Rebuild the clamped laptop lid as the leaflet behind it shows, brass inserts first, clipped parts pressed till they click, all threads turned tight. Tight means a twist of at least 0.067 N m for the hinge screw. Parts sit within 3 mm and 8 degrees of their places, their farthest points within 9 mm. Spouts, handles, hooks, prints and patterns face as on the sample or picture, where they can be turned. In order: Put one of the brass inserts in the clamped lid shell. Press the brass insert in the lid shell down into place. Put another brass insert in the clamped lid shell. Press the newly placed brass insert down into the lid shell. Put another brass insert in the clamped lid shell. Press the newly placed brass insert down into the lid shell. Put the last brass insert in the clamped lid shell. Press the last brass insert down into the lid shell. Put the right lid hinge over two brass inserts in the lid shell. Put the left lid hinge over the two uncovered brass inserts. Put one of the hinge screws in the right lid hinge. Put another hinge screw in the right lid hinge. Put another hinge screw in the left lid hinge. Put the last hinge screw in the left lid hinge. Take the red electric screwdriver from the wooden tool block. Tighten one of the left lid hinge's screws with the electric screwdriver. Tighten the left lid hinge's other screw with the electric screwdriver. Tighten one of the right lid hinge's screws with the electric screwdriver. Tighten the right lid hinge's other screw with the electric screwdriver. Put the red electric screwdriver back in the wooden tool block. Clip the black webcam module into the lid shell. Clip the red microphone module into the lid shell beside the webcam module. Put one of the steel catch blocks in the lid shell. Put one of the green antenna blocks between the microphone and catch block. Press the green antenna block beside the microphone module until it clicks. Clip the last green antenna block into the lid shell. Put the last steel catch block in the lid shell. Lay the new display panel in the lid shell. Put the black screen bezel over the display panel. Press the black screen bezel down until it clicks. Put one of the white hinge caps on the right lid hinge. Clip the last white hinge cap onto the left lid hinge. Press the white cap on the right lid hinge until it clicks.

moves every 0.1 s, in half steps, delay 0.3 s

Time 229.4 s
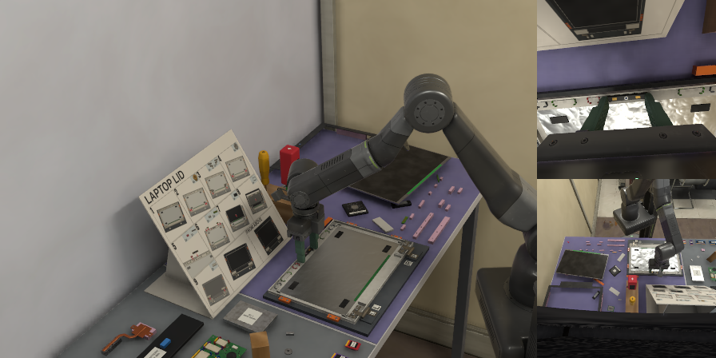C531 R510781617500600500555500583055e577665590

hold
R503512501
R503504501499500498510
R503502501499500498508
hold
hold
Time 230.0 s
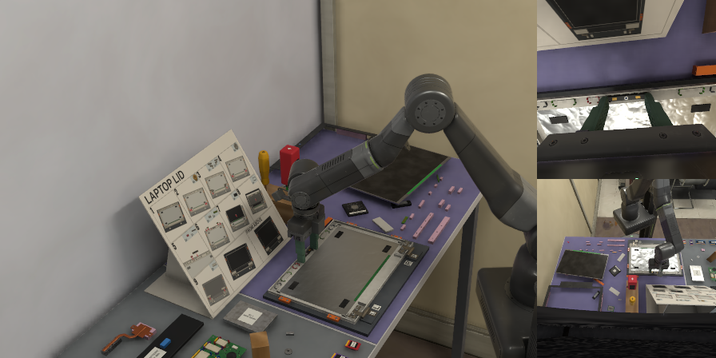C531 R510781617500600500555500583055e577665590

R503498501
R503484501
R503468503
R515460509
R528464520500504500464
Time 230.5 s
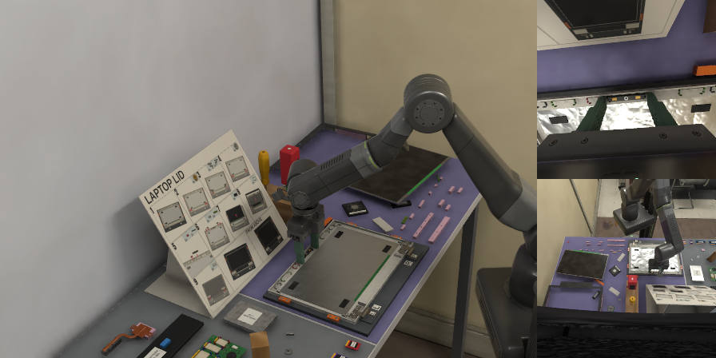C531 R510781617500600500555500583063e578665590

R554476540500508500500
R579492558500510500500
R598498571500512500500
R606498581500514500500
R612498583500516500500
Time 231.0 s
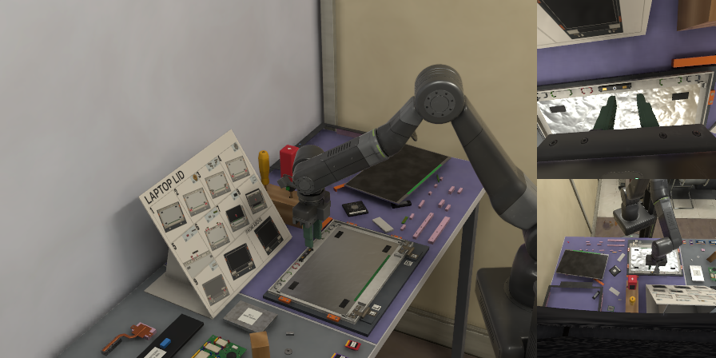C531 R521773625500600500559500581027e587658594

R613500582500516500500
R613500582500514500500
R612500585500514500500
R612500585502516499500
R612500583502516499500
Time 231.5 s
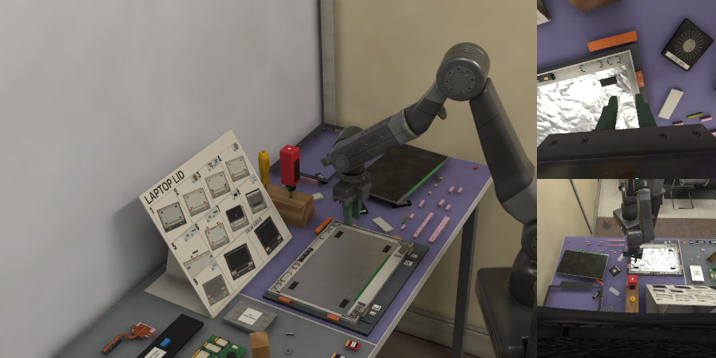C531 R547773645500600500569501572027e602651603

R612498583501514497500
R614498584501514497500
R614500584502514499500
R613500582502516499500
R612500583499516498500
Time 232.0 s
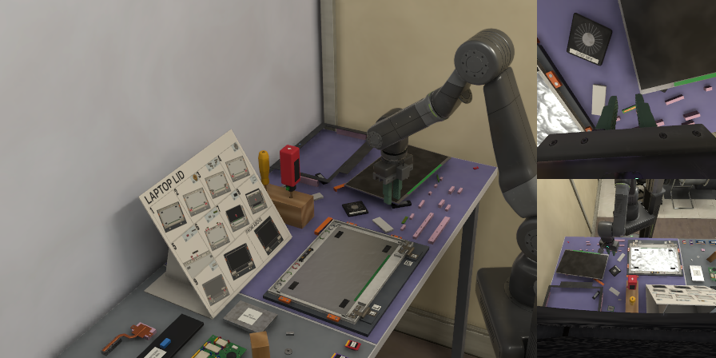C531 R578773667500600500578501562027e614649614

R612498585499514498500
R612498585502514499500
R612498585502514499500
R612500585502516499500
R610500584502516499500
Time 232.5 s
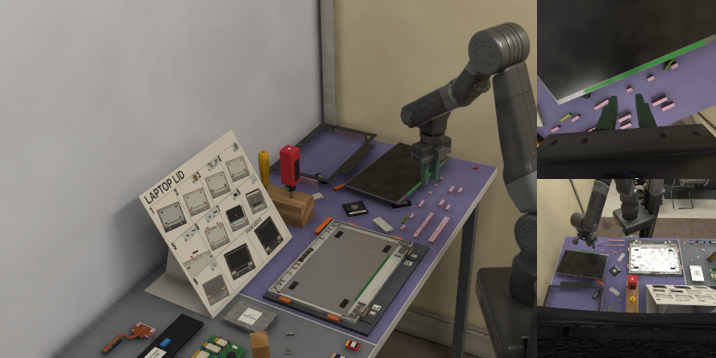C531 R608773690499600499586501551027e626651626

R603500578501514497500
R592500567501512497500
R567512550502508499500
R542524532502506499500
R520534515
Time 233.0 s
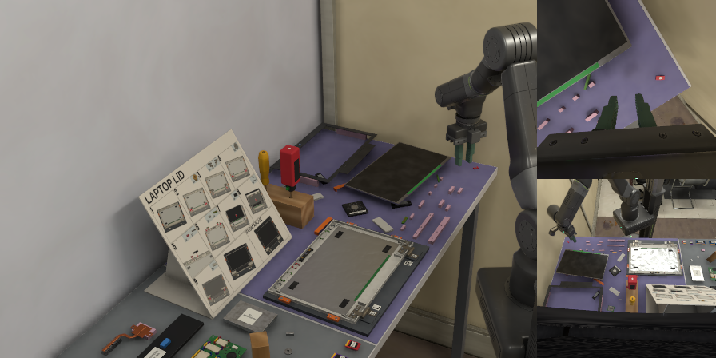C531 R639774713500600500593500537027e637657641

R509532505
R502520499
hold
hold
hold
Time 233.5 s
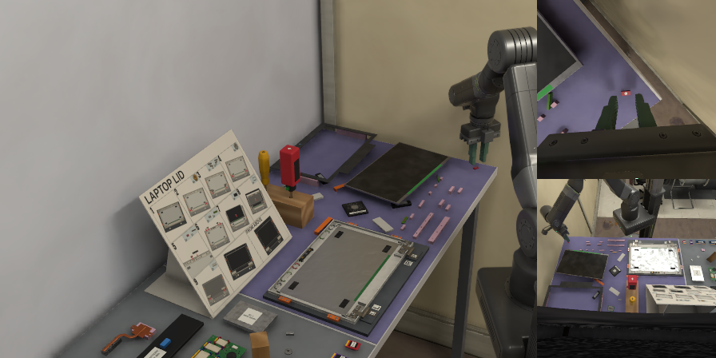C531 R645781718500600500594500535027e639662647

hold
hold
R498498496
hold
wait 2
R501508497
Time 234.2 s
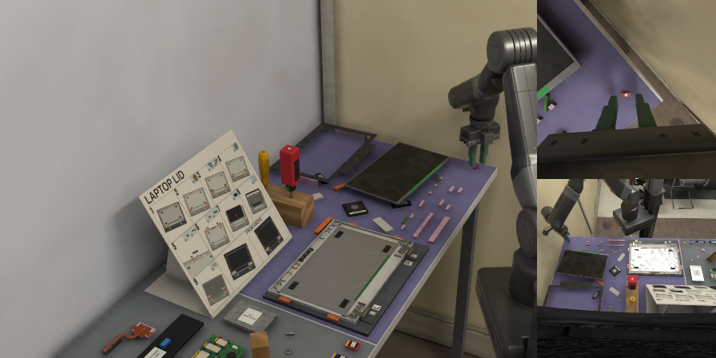C531 R645781717500600500594500535027e639662647

R500518496
R500518496
R499512498
R500506500
hold
hold
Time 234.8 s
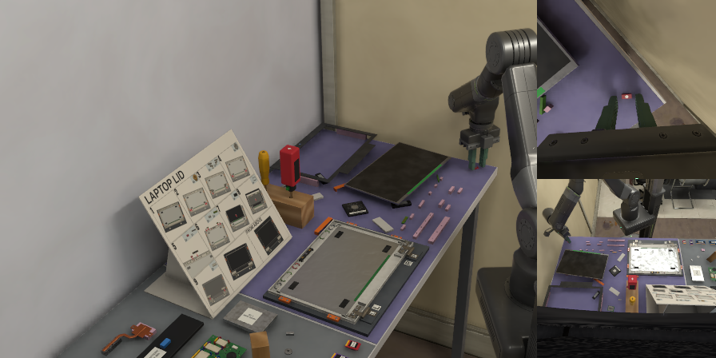C531 R645784717500600500594500535027e638663649

R501498497500500500495
hold
hold
hold
R499498498500500500495
hold
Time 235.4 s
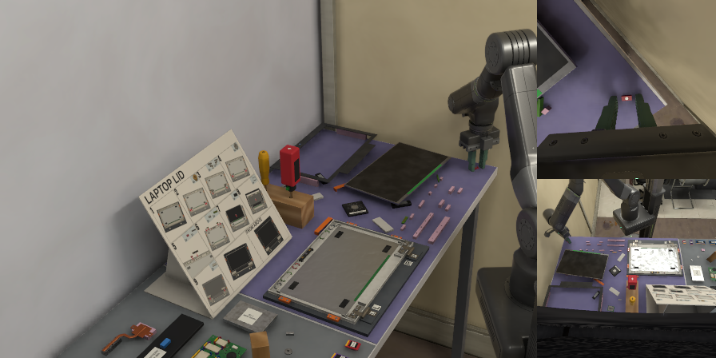C531 R645785717500600500594500535022e638663649

R502498499500500500495
hold
hold
R499500498
R499500498500500500495
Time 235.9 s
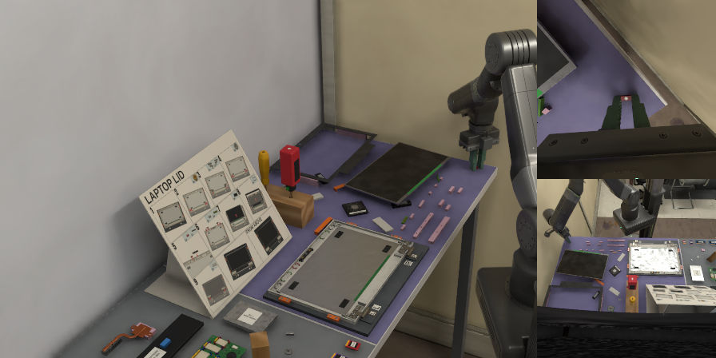C531 R645785717500600500594500535015e638663649

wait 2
R499484498
R499466498
R496450495
R488446488500498500500
R468460472500496500500
R446482456500492500500
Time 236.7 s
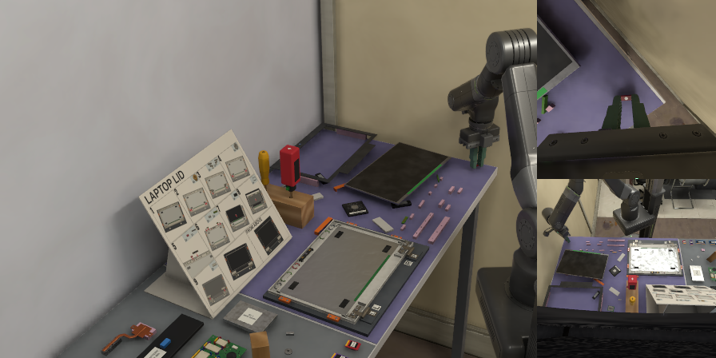C531 R645780717500600500594500535015e639661646

R421494438500490500500
R404498424500488500500
R396498414500486500500
R392498411499486503500
R390498412499486503500
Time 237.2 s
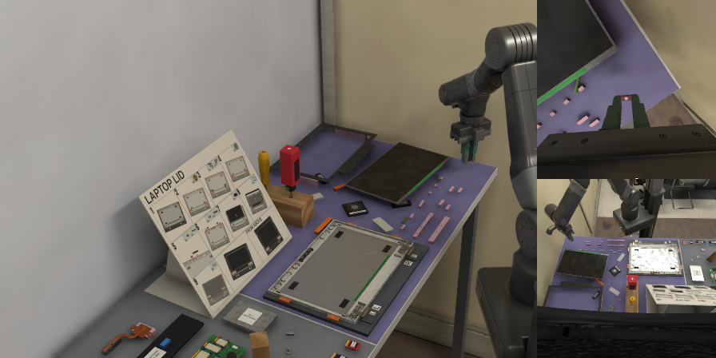C531 R630774706501600500591499541015e632654634

R391500414498486501500
R390500412500486500500
R392498411501486502500
R392498411499486503500
R391498414498486501500
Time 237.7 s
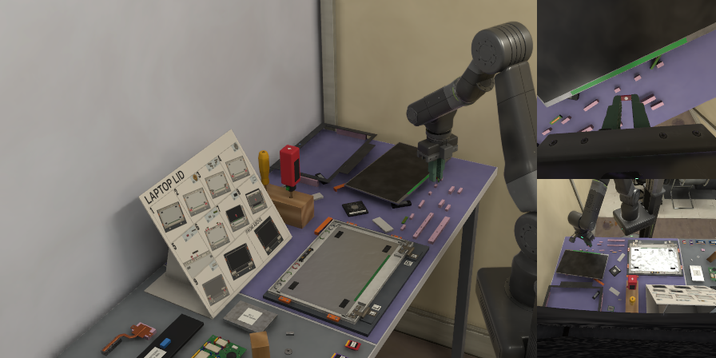C531 R601774683501600500585499552015e620649619

R389498415498484501500
R389500413499484503500
R390500412499486503500
R391498414498486501500
R391498414498486501500
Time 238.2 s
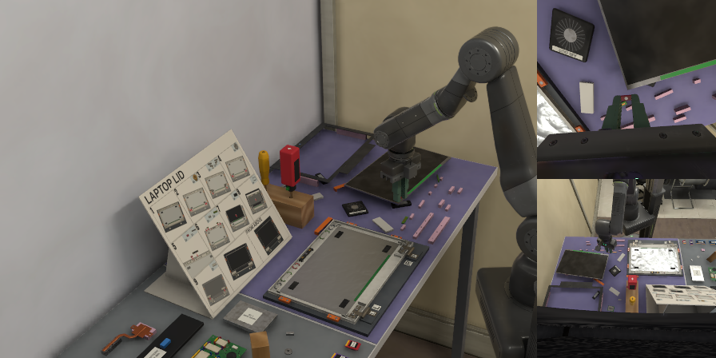C531 R571774660501600500577499564015e610649607

R389500415499486503500
R389500415499486503500
R389498413500486500500
R389498413500486500500
R391500414499486503500
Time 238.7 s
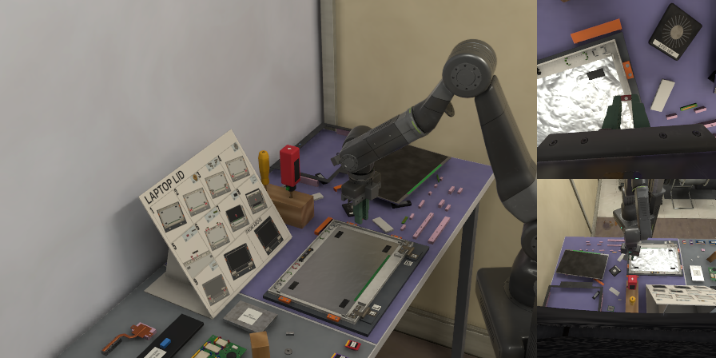C531 R541774636500600500568500573015e596653597

R398500420499486503500
R408500428498488501500
R426506445498490501500
R449514461
R473524479501496502500
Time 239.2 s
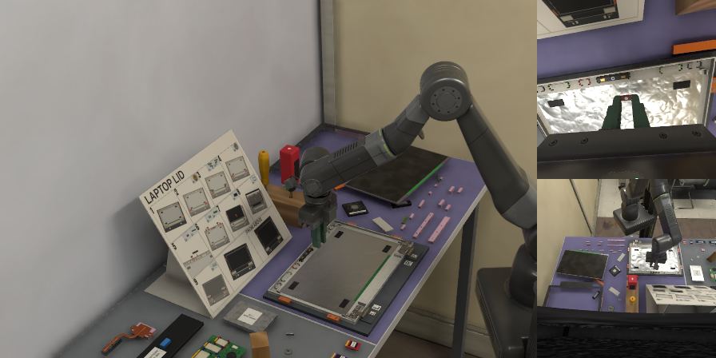C531 R512774614500600501558499582015e582661587

R490528491
R500518500
R503506501498500501500
R503500501
hold
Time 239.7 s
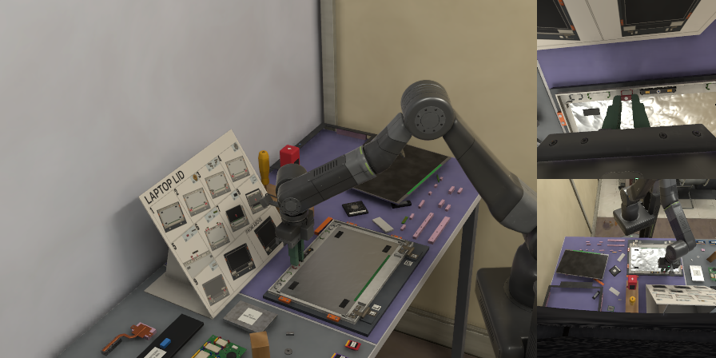C531 R502779606500600501554499584015e575666585

hold
hold
hold
R503498503
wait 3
R503504501500500500490
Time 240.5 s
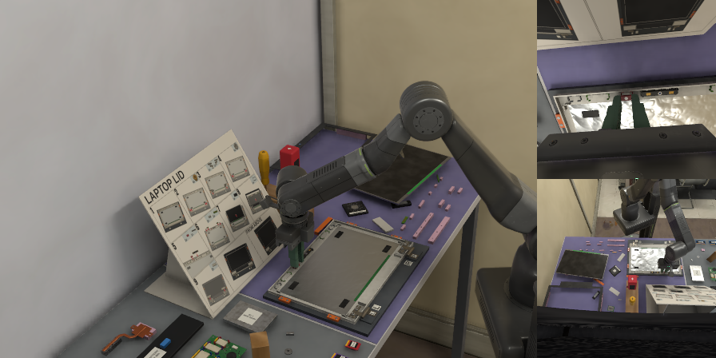C531 R503779606500600500554500584015e575666585

R503508501
R503514501
R503518501
R503518501
R503524501
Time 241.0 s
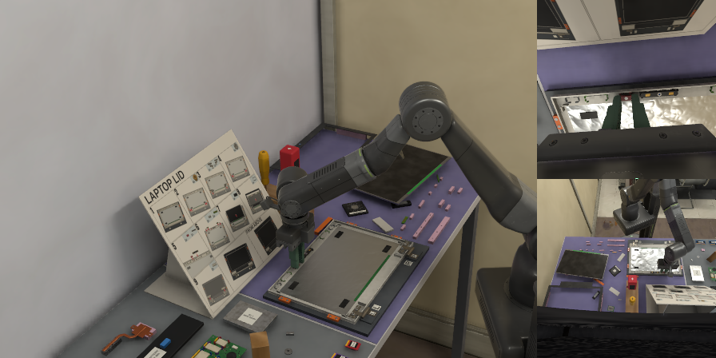C531 R503781606500600500554500584015e574667585

hold
hold
R503514501
R503504501499500498510
R503502501499500498508
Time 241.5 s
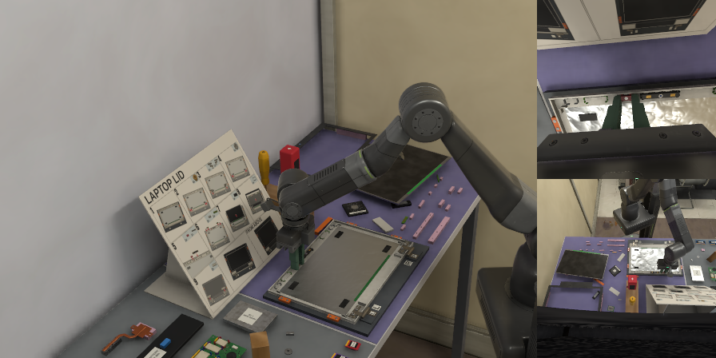C531 R503782606499600500554500584015e574668585

hold
hold
R503498501
R503482501
R504466498501502502500
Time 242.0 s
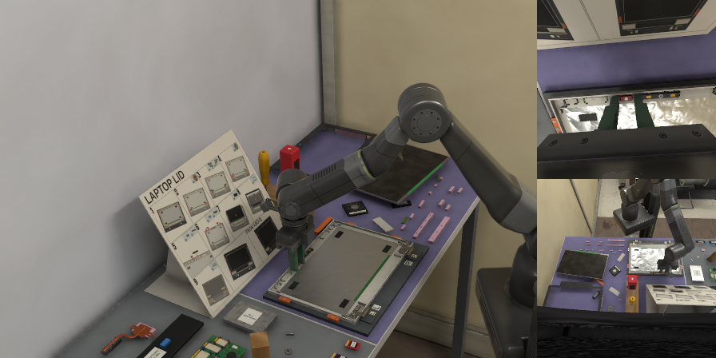C531 R503782606500600500554500584023e574668585

R501460487501508502500
R499464468500516500506
R494476440500528500500
R491490413500542500500
R489498389500554500500
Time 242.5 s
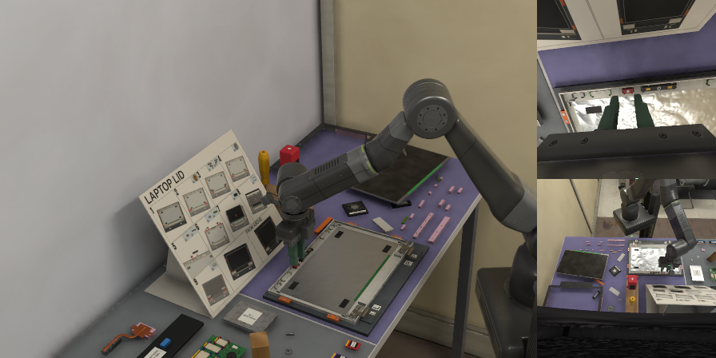C531 R503775603500600500559500580023e577664583

R488500375500560500500
R488498370500564500500
R489498372498564501500
R490498380498560501500
R488500392498554501500
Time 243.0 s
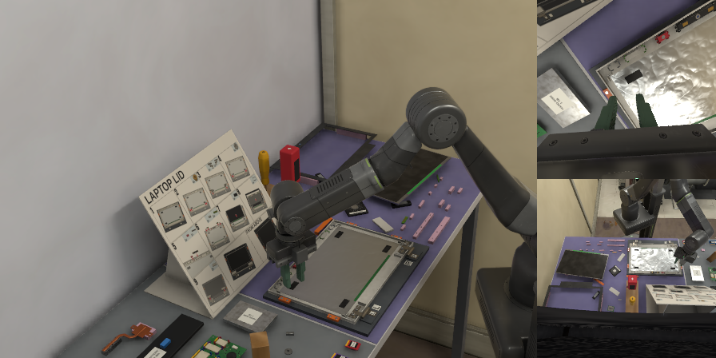C531 R499773573500600501590500543029e577665569

R491512419498540501500
R497524447498528501500
R499530477
R501530493500504500500
R503518501500502500500
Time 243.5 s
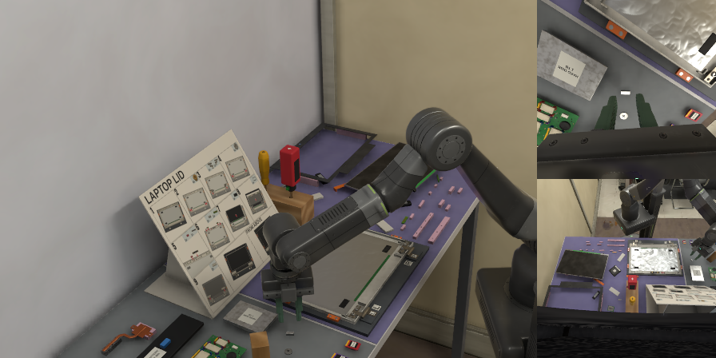C531 R496776548500600500600500501029e576670556

R503506501
hold
hold
R501508508500504500500
R499518513500508500500
R500518511
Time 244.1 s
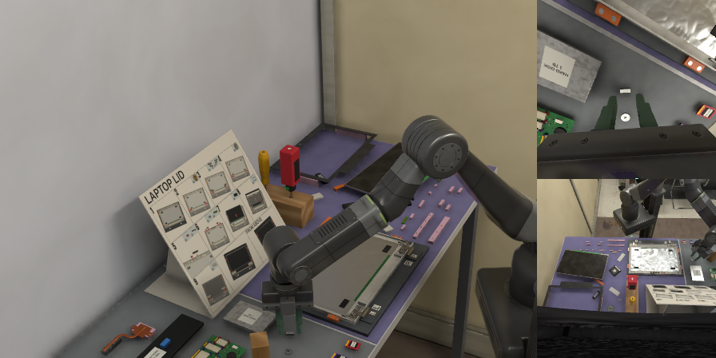C531 R496780546500600500600500498029e574672555

R502512504498502501500
R503506501
R501502502
hold
R503498501500500500497
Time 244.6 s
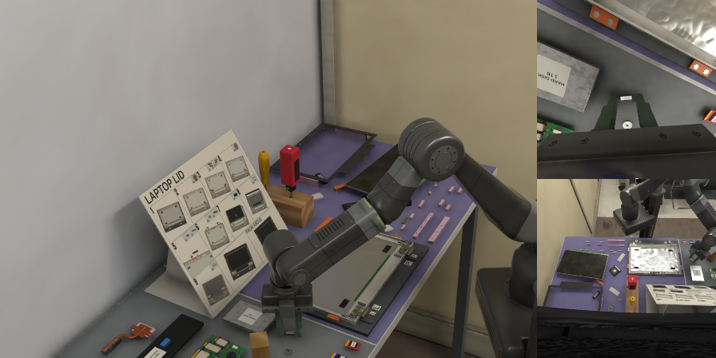C531 R496784548500600500600500494029e572673555

R503498501
hold
hold
R501498502500500500497
hold
R503498501500500500497
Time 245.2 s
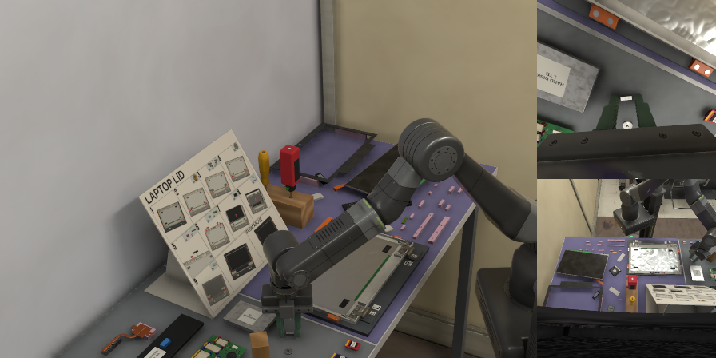C531 R496785548500600500600500494026e572673555

hold
R503498503500500500497
R502500504
R501500502500500500497
hold
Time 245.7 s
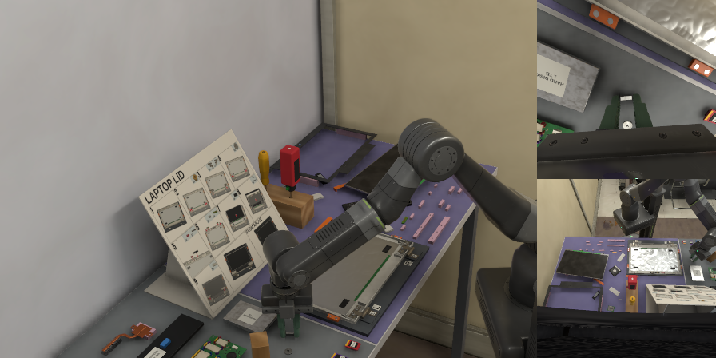C531 R496784548500600500600500494018e572673555

hold
hold
R503484501
R502468504
R501452506499498503500
R501448513500492500500
